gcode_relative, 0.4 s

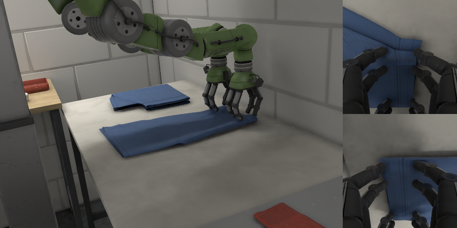R 603 -68 36, 0 0 -100, -100 -1 0, 44, tips 18 -30 147, 18 30 146, -18 30 146, -18 -30 147. L 596 64 36, -1 0 -100, 100 1 -1, 44, tips 18 30 147, 18 -30 147, -18 -30 147, -18 30 147. Base. Camera -105 -977 452, 41 85 -33, 88 -46 -9

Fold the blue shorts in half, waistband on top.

T1 G91 G1 X-0.8 Y0.1 Z-16.9 A0.0 B0.0 C0.0 S44.3
T2 G91 G1 X-0.9 Y-1.0 Z-16.2 A0.0 B0.0 C0.0 S44.0
